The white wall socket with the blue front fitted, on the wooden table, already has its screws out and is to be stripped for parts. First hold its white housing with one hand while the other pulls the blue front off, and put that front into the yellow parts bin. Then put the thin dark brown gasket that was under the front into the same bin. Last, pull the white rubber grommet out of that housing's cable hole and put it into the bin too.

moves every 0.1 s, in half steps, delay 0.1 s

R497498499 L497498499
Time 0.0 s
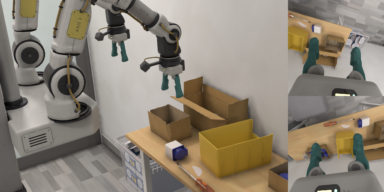C523 R510644593500600500452500588072e453545564 L466632660500600500452500587072e400542637

R497502499 L497502499
R497510499e500512500 L497510499e500512500
R497524499e500526500 L497524499e500526500
R497538499e500540500 L499538498e500540500
R500548500e503546501 L499548498e503546501
R500558500e508550502 L499558498e506550503
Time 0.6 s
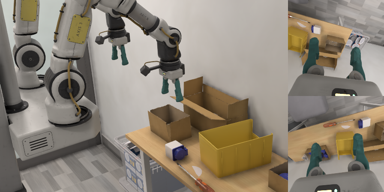C523 R509648593500600500452500588072e453549564 L466636660500600500452500587072e400546637

R499554498e505550502 L497554499e505548502
R497546499e500546500 L498546501e502546499
R497542499e498546501 L497544499e500546500
R497544499e500546500 L497544499e500546500
R497542499e500546500 L497542499e500546500
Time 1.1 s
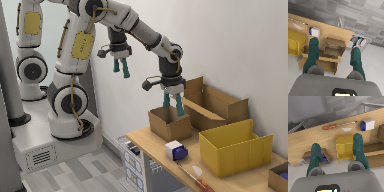C523 R510661593500600500452500588072e454561564 L466649660500600500452500588072e401558637

R497544499e500546500 L497542499e500546500
R498542501e500546500 L498544501e500546500
R497544499e500546500 L497544499e500546500
R497544499e500546500 L499546498e500546500
R499542498e500546500 L497542499e500546500
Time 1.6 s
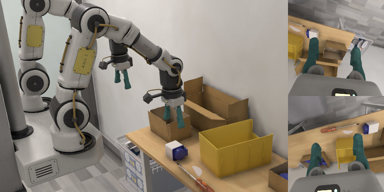C523 R510672593500600500452500588072e454572564 L466660660500600500452500588072e401569637

R498544501e500546500 L497544499e500546500
R498544501e500546500 L497544499e500546500
R497542499e500546500 L498542501e500546500
R499534498e495544498 L498534501e497546499
R499524498e494534497 L499522498e495536498
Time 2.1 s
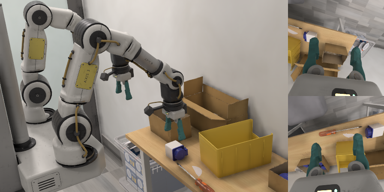C523 R509683593500600500452500588072e454583564 L466671660500600500452500587072e401580637

hold
hold
L497500499
hold
hold
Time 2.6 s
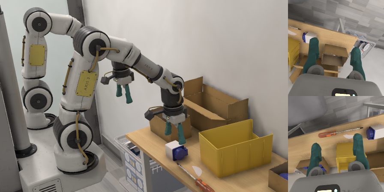C523 R510686593500600500452500588072e453588564 L466674660500600500452500587072e400585637

R498498501500502500490 L500500500500498500500
R498500505503510501500 L506506499500492500500
R501502511505518502500 L515512494499484498500
R504502516508528502500 L525518491501474497500
R506502519511534503500 L529522491501468497500
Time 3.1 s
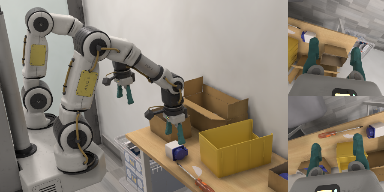C523 R510686594499600501457498590068e454588564 L467675659500600500447500585072e402585637

R505502522512538505500 L532524492501464497500
R505502522514540504500 L534526491498464496500
R505502522511540503500 L533526489498464496500
R507504521511538503500 L532524492498464496500
R507502521512538505500 L532524492501464497500
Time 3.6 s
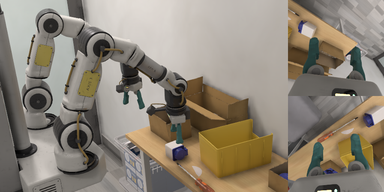C523 R512687599498599511487489599062e456589565 L475681657502600500425502566072e410587639

R506502519512538505500 L534524491500464496500
R505502518510538506500 L533524489500464496500
R503502519509538509500 L531524490500464496500
R503500519509538509500 L532524492501464497500
R503500519509538509500 L532526492499464498500
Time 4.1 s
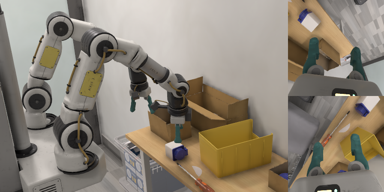C523 R513688604498598520519481596062e458590566 L484687655504600500409504541072e418591639

R504502516509538509500 L534524491498464496500
R504502516508538511500 L534524491500464496500
R504500516508538511500 L532524492500464496500
R504500516508538510500 L531524490501464497500
R504500516508538510500 L532524492500464496500
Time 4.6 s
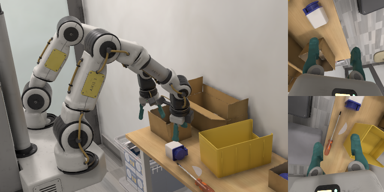C523 R515689609497596528551478583062e460591567 L492694653506600501401505511072e427596638

R504502516508538511500 L534524491500464496500
R502502517508536514500 L532524492498464496500
R501502515508536514500 L532524492499464498500
R501500515508536514500 L532526492499464498500
R504500516508536514500 L530528493501466497500
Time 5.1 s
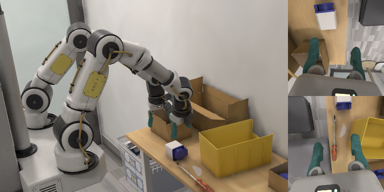C523 R516689613497594534576480562062e462592568 L501700651507600503402507480072e435602636

R504500516508536514500 L529532495500466496500
R503500514506536515500 L529536498500466496500
R502500512506530511500 L523534504501470497500
R500500509505524509500 L515530506501478497500
R498498505503514505500 L506518503499488498500
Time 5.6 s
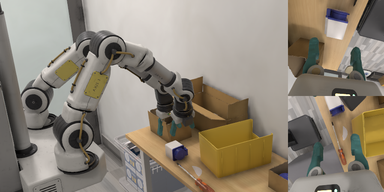C523 R518690616497592540593487536062e463593569 L508708651507600505412509454072e442610633

R498498501
L498498501
hold
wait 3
R496496500 L496496500
hold
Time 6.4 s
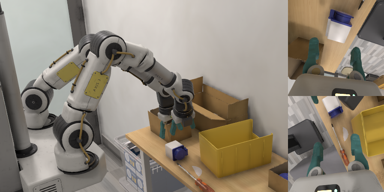C523 R518690617497591541595489530062e463593569 L509711651508600505414509449072e444612633

hold
hold
hold
R497498499498508505500 L500520500499500503500
R496498500497516511500 L502540499497500506500
R496498502497524515500 L502554499495500507500
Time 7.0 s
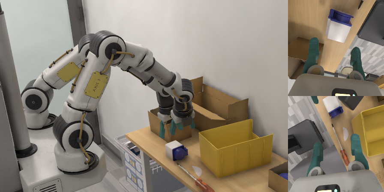C523 R517690617497591541595490529062e463593569 L509712651507600505414509449072e444612633

R498500501497528520500 L503550501494500506500
R497498499496530523500 L500546500497500504500
R496498497495530523500 L500542500
R496498500496526518500 L498538501500500500500
R497498499496520514500 L498534501
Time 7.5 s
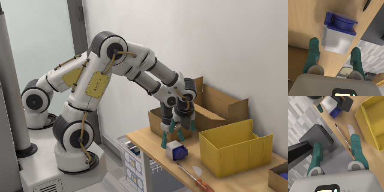C523 R517690617491591540600507506062e464594571 L510724651502600502414503449072e450622635

R498498501498512508500 L498522501
hold
hold
hold
L497496499500500500460
L497498499500500500460
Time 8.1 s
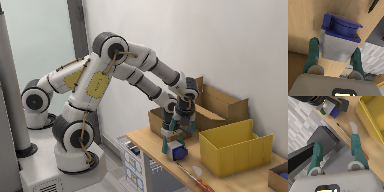C523 R517690617489591539599514496062e465595572 L510729651502600502414503449072e451625636

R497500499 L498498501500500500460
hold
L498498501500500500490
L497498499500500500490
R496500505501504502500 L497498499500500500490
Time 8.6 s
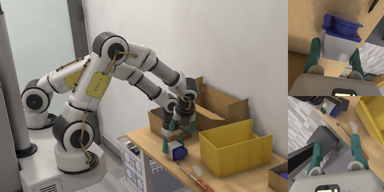C523 R517690617489591539599514496062e465595572 L510729651502600502414503449065e451625636

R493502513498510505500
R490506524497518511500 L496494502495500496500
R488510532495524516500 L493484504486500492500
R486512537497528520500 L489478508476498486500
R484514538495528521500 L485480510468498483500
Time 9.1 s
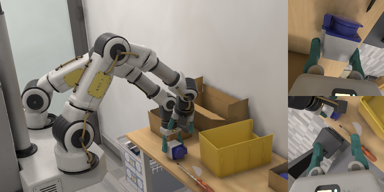C523 R516692621486591539596522484062e466596574 L509727652506600496414503449065e450623637

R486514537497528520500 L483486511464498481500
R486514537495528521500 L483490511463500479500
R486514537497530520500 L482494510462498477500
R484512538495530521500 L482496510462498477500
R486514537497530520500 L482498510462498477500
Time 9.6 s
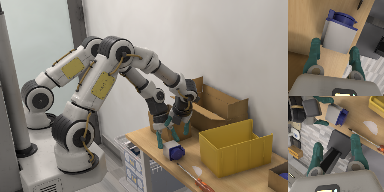C523 R513695631480589540584537460062e468600580 L506725654523592469416503446065e443619656

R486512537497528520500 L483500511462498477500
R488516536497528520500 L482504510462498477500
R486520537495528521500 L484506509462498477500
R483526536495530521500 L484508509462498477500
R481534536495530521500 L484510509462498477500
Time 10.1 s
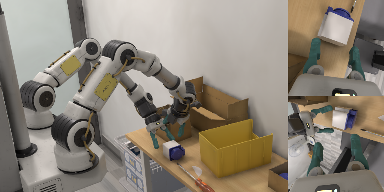C523 R510700640474587542565548441062e470605585 L502726656539574444417502445063e433626677

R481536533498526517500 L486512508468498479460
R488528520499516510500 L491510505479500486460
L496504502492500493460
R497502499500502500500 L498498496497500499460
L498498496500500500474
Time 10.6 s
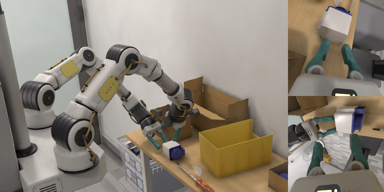C523 R507706646472585544550552431062e472610589 L500728658547557432417501444012e426638688

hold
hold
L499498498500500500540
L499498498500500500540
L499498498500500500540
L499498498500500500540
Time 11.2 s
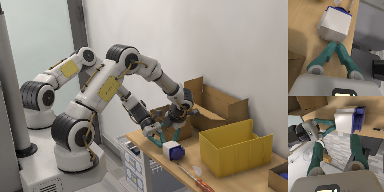C523 R507706646472585544550552431062e472610589 L500728658547557432417501444000e426638688

L499498498500500500540
L499498498500500500535
hold
hold
R498498488 L495492503503500501500
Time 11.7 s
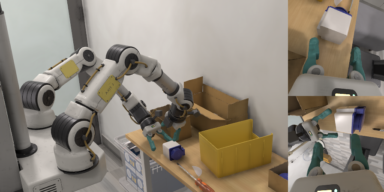C523 R507706646472585544550552431062e472610589 L500728658547557432417501444072e426638688

R496498468 L489480513506500503500
R496496443 L487472518515502506500
R496496422 L495474507525502512500
R496494418 L504480495532504517500
R497496428 L513484486537504521500
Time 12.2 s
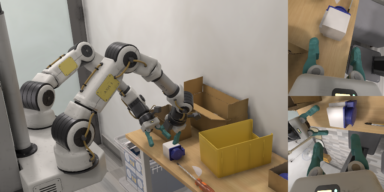C523 R506706637472585544550552431062e472606585 L498724661544564437417503445072e426630686

R498498451 L514486483537504521500
R497500474e506496485 L515486482538504520500
L514486483538504520500
L514486483538504520500
L514486483538504520500
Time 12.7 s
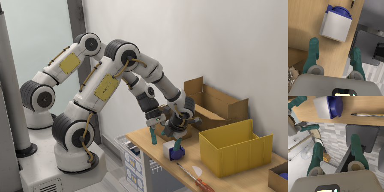C523 R506706626472585544550552431062e472603580 L502721657529586459414504448072e436617668

L514486483538504520500
L514484483538504520500
L512484484538504520500
L513484486535504518500
L510488490531504515500
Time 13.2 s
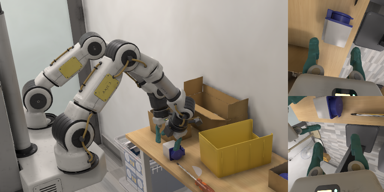C523 R506706626472585544550552431062e472603580 L506718654513598487412505453072e443613646

L505492493522502511500
L501496497513500507500
L499498498
hold
hold
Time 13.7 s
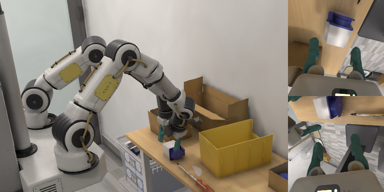C523 R506706626472585544550552431062e472603580 L508716652505600503411505455072e446615636

L498516501496500502500
L496534502496500505500
R498498501 L496544502
L498542501499502503500
L500540500
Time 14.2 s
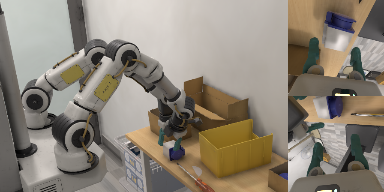C523 R506706626472585544550552431062e472603580 L507722652502600501411502455072e448619637

L497536499
L497522499
hold
hold
hold
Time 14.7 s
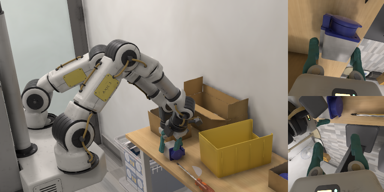C523 R506706626472585544550552431062e472603580 L507729652502600501411502455072e450624637

L498498501500500500460
L498498501500500500460
L498498501500498500460
hold
L497498499500500500500
L497500499500502500460
L497498499500500500490
L497498499500500500490
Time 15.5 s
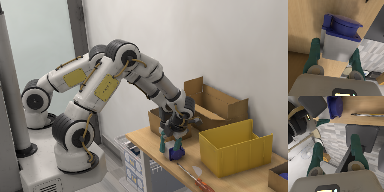C523 R506706626472585544550552431062e472603580 L507729652502600501411502455065e450624637

R499498503 L499498498500500500490
R499494507
R500492513 L496494502494500497500
R502490520500502500500 L493484504486498492500
R504490523 L490480508475496488500
R504488528499502503500 L489480508468496483500
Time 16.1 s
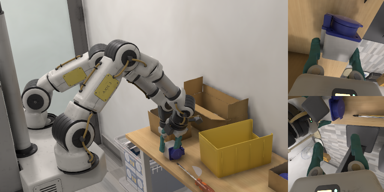C523 R507705628472585544549552431062e472604581 L507728652503600497411502455065e449622640

R504488532 L487486509463496482500
R503488535 L485488510462496480500
R503492535500502500500 L487492509462496480500
R501496536 L487494509463496479500
R500500537501502502500 L487498509462496480500
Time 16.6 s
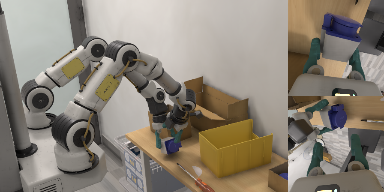C523 R508703636471585544548553430062e472605584 L504725655518594470413502451065e442619658

R500502537501502502500 L487500509461496478500
R497508531 L488504507461496478500
R494514522500502500500 L488506507462494477500
R493518515 L488508507463494479500
R492518511 L486508508463496479500
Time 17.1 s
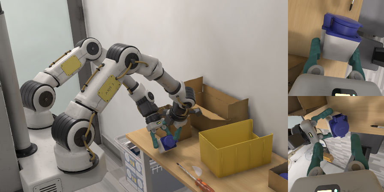C523 R508704644471585544546553429062e473609588 L502726657535576445415501448065e433626678

R493516508 L488510507468496479500
R494512506 L492514507474496482500
R495508503 L495514503483498489500
hold
hold
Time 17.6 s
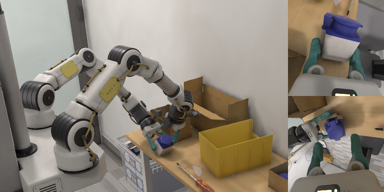C523 R506708647471585544546553429062e474611589 L500729658547554430417501445065e425640689

L496500497500498500500
hold
hold
L499500498
hold
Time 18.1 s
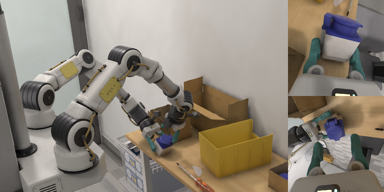C523 R506708647471585544546553429062e474611589 L499729658548552430417501444065e424641689

hold
R501498497
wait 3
R491516509
R484534520
R480542527
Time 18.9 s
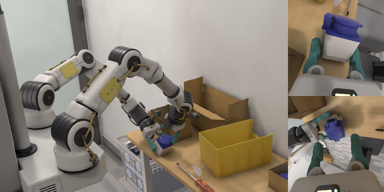C523 R506710648471585544546553429062e474612590 L500729658548553430417501444065e425641689

R485538522
R487532518502498499500
R487530514
R491518509
hold
